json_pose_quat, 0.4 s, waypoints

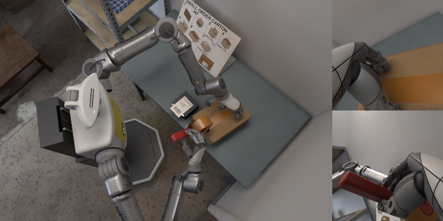R 421 -166 296, -22 97 -12, 78 25 57, 17, tips 15 29 135, 26 59 135, 6 64 135, -11 67 130. L 686 -83 130, 0 -3 -100, -71 70 -2, 77, tips 11 -4 134, 25 -97 136, 6 -98 136, -11 -98 131. Base. Camera 340 -398 1374, 2 32 -95, 96 -26 -7
{"right": {"position": [0.421, -0.166, 0.296], "rotation": [0.371, -0.269, -0.697, -0.551], "gripper": 0.017, "thumb": [0.015, 0.029, 0.135], "index": [0.026, 0.059, 0.135], "middle": [0.006, 0.064, 0.135], "ring": [-0.011, 0.067, 0.130]}, "left": {"position": [0.686, -0.083, 0.130], "rotation": [0.004, 0.386, -0.922, 0.013], "gripper": 0.077, "thumb": [0.011, -0.004, 0.134], "index": [0.025, -0.097, 0.136], "middle": [0.006, -0.098, 0.136], "ring": [-0.011, -0.098, 0.131]}, "base": [0.000, 0.000, 0.000]}

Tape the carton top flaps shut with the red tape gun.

{"right": {"position": [0.402, -0.170, 0.283], "rotation": [0.349, -0.240, -0.704, -0.570], "gripper": 0.003, "thumb": [0.020, 0.064, 0.122], "index": [0.023, 0.047, 0.129], "middle": [0.006, 0.054, 0.130], "ring": [-0.011, 0.059, 0.127]}, "left": {"position": [0.685, -0.081, 0.123], "rotation": [0.004, 0.389, -0.921, 0.016]}}
